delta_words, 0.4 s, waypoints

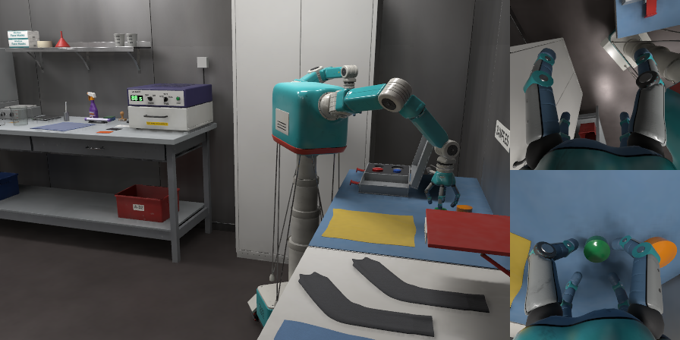R 710 581 1730, 0 100 1, 89 1 -46, 65, tips 0 -39 123, 39 0 123, 0 39 123, -39 0 123. L 496 339 2541, 1 100 1, 27 0 -96, 126, tips 0 73 123, 73 0 123, 0 -73 123, -73 0 123. Base. Camera 628, 0 25 97, 100 1 0

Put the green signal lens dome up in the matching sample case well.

R right 2 down 25 open 1t500500500i500500500m500500500r500500500 L right 0
